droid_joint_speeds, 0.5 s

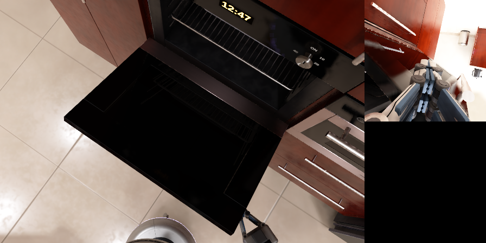R joints 51 87 95 -115 -71 -2, 374 -71 1001, 40 86 -31, -90 43 0, 0. Torso joints 345. Camera 312 82 2083, 17 11 -98, 56 -83 0

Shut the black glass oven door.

[-0.18, -0.49, 0.36, 0.40, -0.14, 0.12, 1.00, 0.000]
